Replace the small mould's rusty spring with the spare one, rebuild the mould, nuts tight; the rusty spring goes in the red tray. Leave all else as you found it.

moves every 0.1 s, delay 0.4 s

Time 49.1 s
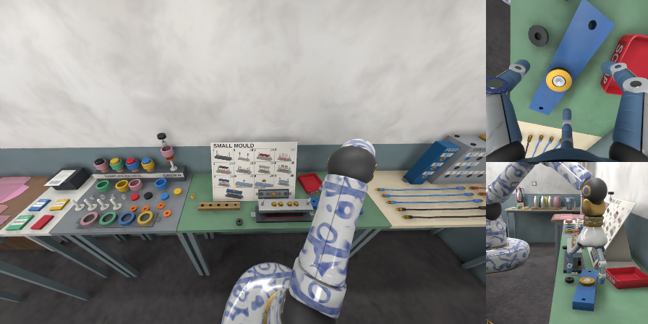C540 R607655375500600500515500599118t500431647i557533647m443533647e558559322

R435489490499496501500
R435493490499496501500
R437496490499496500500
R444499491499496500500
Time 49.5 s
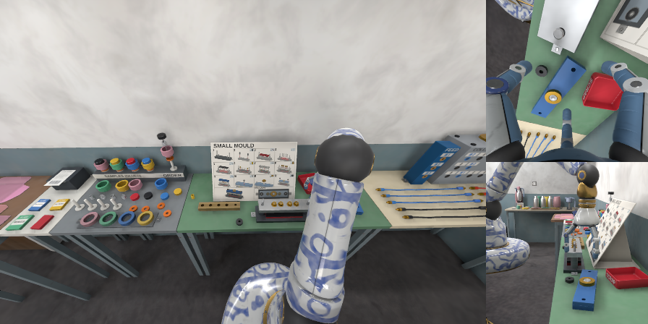C540 R583644371501600501509499600117t500433647i557533647m443533646e543546312

R455502493500496501500
R470504496500497501500
R484503498499498501500
R493503499
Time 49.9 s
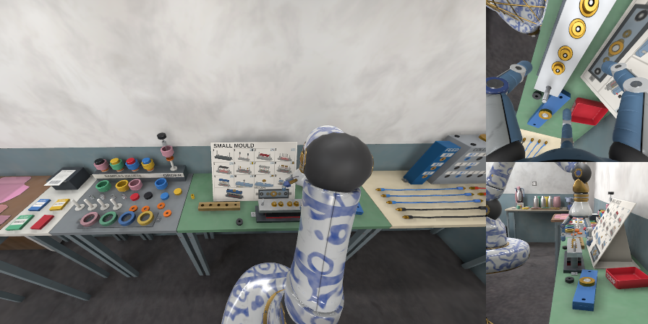C540 R555641368501600500503500600117t500433647i557533647m443533646e532539301

hold
hold
hold
hold
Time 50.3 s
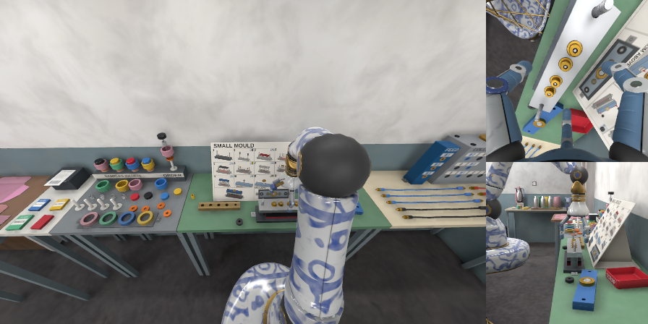C540 R544643366500600500499500600117t500433647i557533647m443533646e528537298

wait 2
R500508500t500504500i496498500m504498500
R500515500t500510500i492495500m509495500
R500519501t500511500i490494500m511494500
R500518500t500508500i490494500m511494500
R500514500t500505500i490494500m511494500
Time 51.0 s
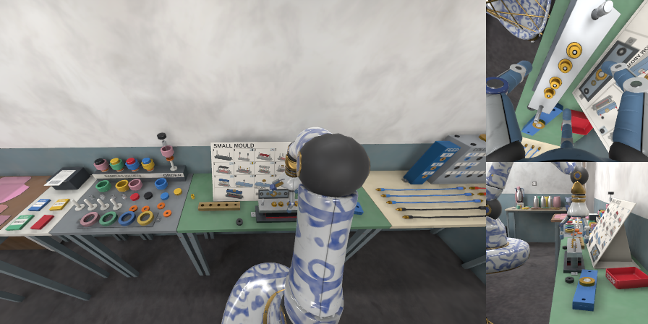C540 R544643366500600500499500600117t500433647i557533647m443533646e528538298

R500508500t500504500i490494500m510494500
R500504500t500506500i490494500m510494500
Rt500507500i490494500m510494500
Rt500499500i497498500m502498500
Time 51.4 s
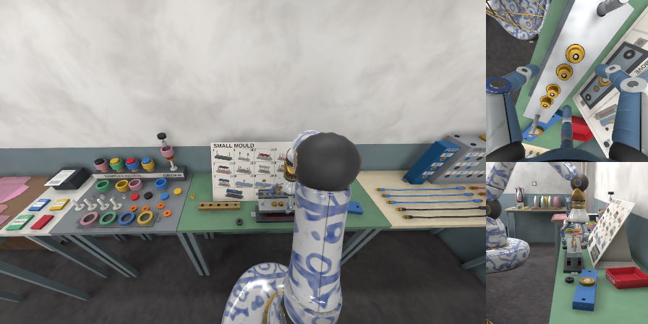C540 R544651366500600499499501600093t500445647i547527647m454527646e528539302

Rt500512498i486492496m514491496
Rt500527494i472483488m528483487
Rt500537489i464478480m537477479
Rt500537489i472479484m528478483
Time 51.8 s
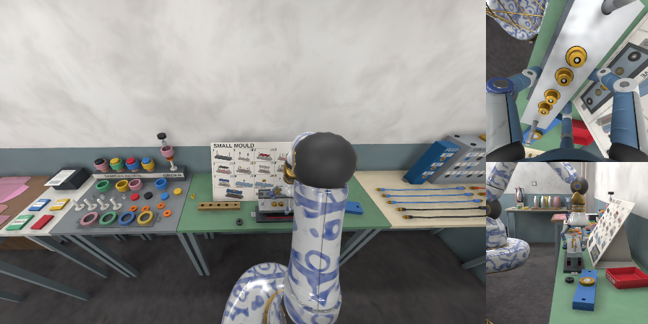C540 R544653366500600500499500600073t500449647i536521647m465521647e528540304

Rt500543485i478476485m522476485
Rt500541487i485475489m517475488
Rt500540487i486474488m516474487
hold
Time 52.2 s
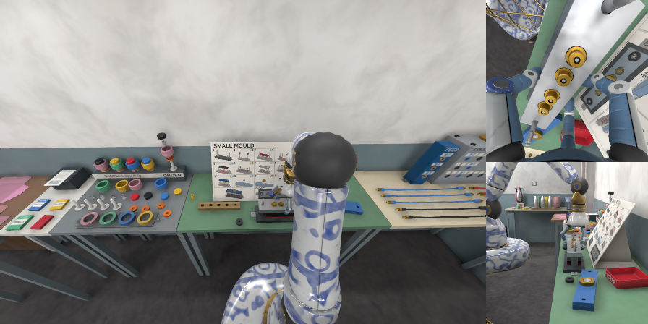C540 R544653366500600499499500600053t500451646i520518643m480518642e528540304

R500499501i487473487m515473486
Ri488473488m514472487
R500499502
Ri490473488m512472487
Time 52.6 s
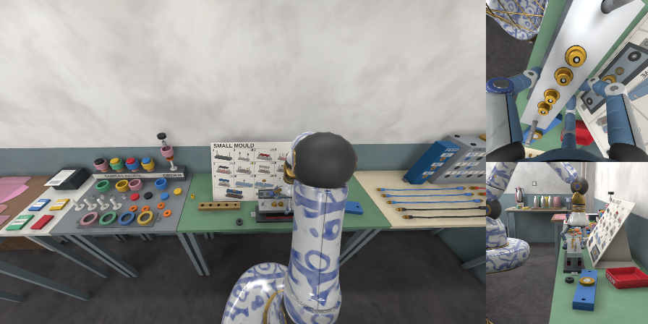C540 R544653366500600499499501600049t500451646i516518643m484518643e528540304

Ri490473488m511472487
Ri491473489m510472488
Ri492472489m509472488
Ri493472489m508471488
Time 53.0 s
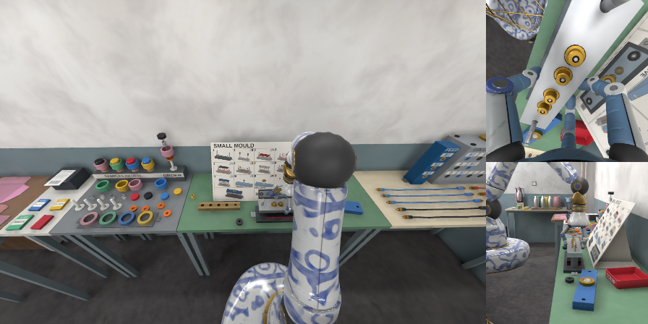C540 R544653367500600499499501600049t500450646i516517643m484517643e528540304

R500496500i494472490
R500491499i495472490m507471489
R500483499
R500477500
R500475500
R500473500
R500478500
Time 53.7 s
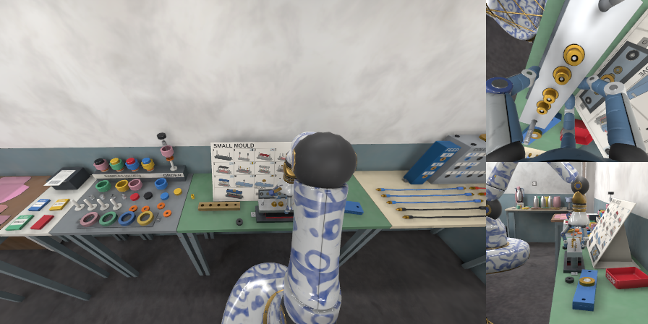C540 R544652366500600500499500600049t500448646i517515643m483516643e528540303

R501486500
R501493500
hold
hold
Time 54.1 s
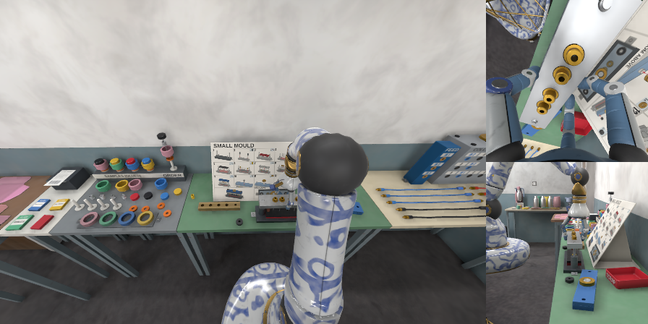C540 R544643367500600500499500600049t500448646i517515643m483516643e528538298

R499493500
R499488500
R498481499
R496476499
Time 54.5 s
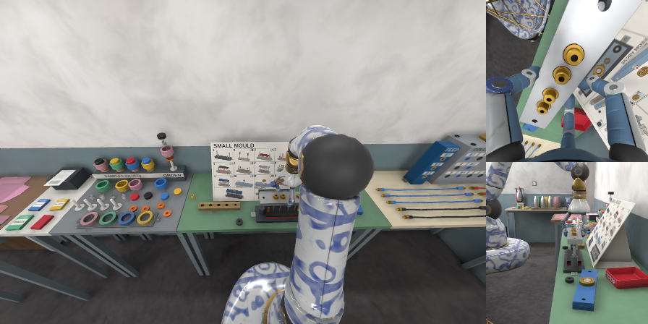C540 R544640367500600500499500600049t500448646i518515643m483516643e529537297

R486475498
R475477496
R462482495
R452487493
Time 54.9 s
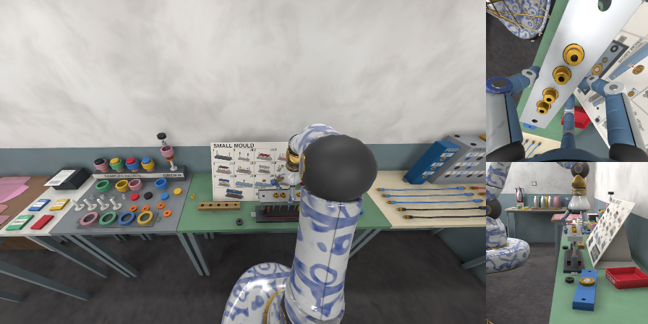C540 R543636366500600500499500600049t500448646i517515643m483515643e529536295

R446494493
R444499492500499500500
R443503492
R443506492499500500500
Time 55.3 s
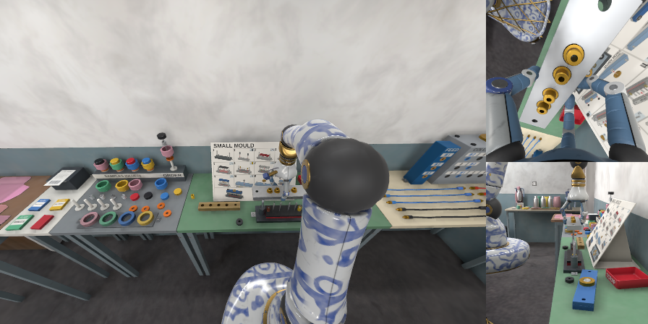C540 R533627365500600500499500600049t500448646i518515643m483515643e527534289

R444509492
R445512492
R447516492
R448519493
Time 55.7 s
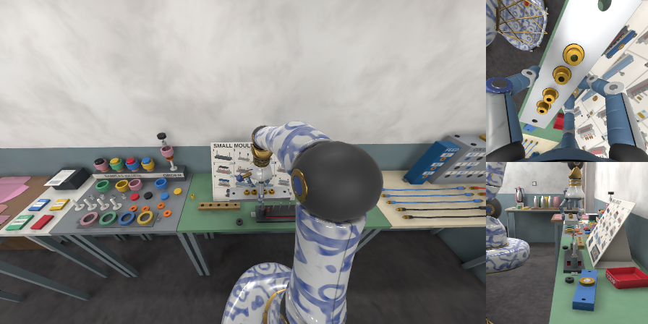C540 R509627362500600501498499600049t500448646i518515643m483515643e523534287

R449523494
R452527494
R456532494
R462536495e470518515
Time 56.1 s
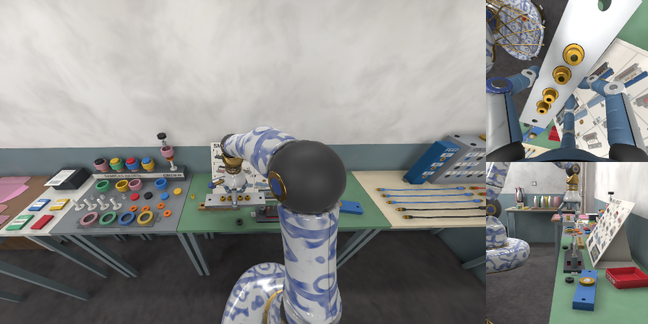C540 R485634359501600500499500600049t500448646i518515643m483515643e515536292

R472537496
R482536497
R491529499t500543486i495473490m506471489
R497522500
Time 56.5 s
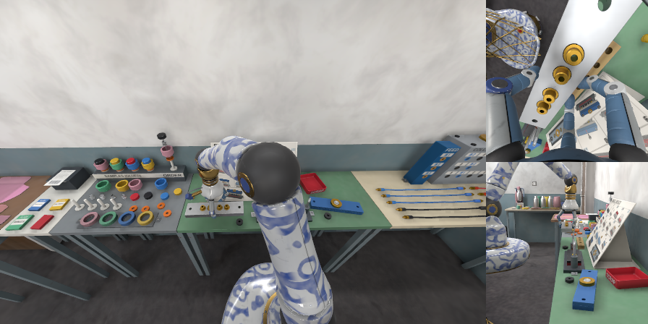C540 R464647356500600500499500600049t500448646i518515643m483515643e504542299

R500514500
R501508500500500500500
hold
hold
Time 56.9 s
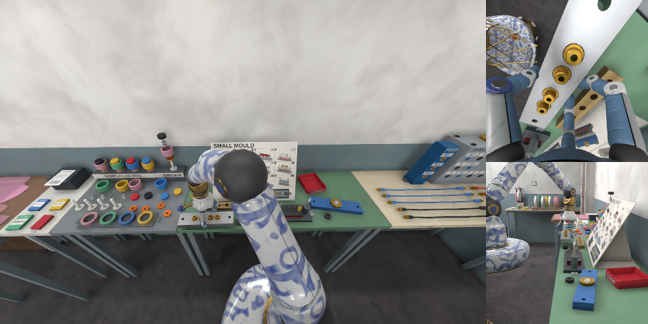C540 R454663355500600500499500600049t500448646i518515643m483515643e494550305

R501497500
hold
hold
hold
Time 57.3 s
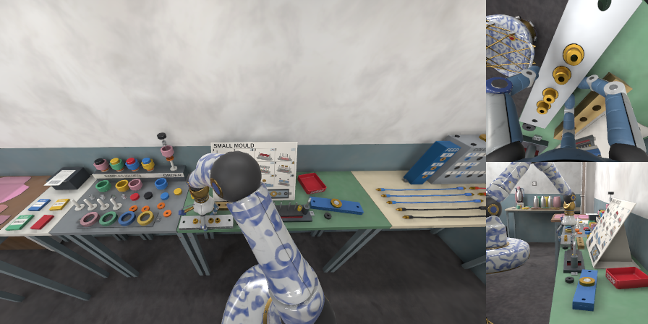C540 R454668355500600500499500600049t500448646i518515643m483515643e493552307

R500499499t500523496i495488496m506487495
R500499498t500501500i499500500m501500500
Rt500499500i501500500m499500500
Rt500499500i502500500m498500500
Rt500499500i502500500m498500500
Rt500498500i503500500m497500500
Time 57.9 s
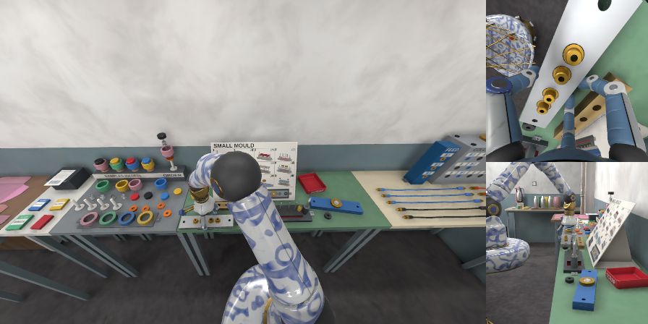C540 R454668355500600500499500600050t500448646i518515643m483516643e492552307

R500499499t500492500i516505501m484505501
R500497499t500487500i531513501m470512501
R501492499t500491500i529512501m469512501
R501487500t500498500i515506501m483506501
R500484500t500503501m495501501
